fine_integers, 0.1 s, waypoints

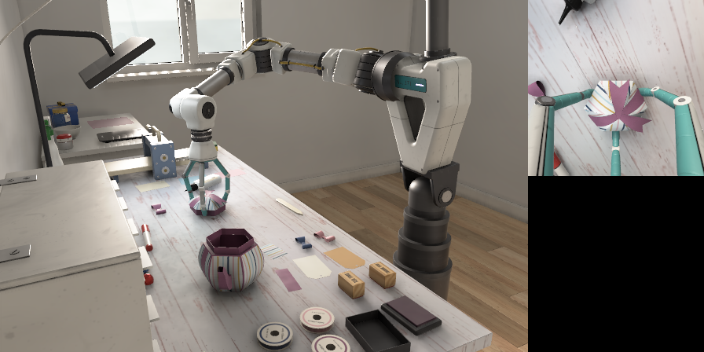R 557 -311 21, 0 0 -100, -63 78 0, 89, tips 0 -50 199, 45 25 199, -44 25 199. Base. Camera 821 901 532, -33 -89 -33, -93 36 -3
55735,-31088,2074,10450,-29581,-12,8942,0,-5046,19927,4543,2537,19942,-4418,2516,19915,0,0,0

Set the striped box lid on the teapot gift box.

55326,-24547,7167,10479,-29678,-12,7490,0,-4519,19843,3644,2101,19871,-3510,2069,19833,5,-24,1
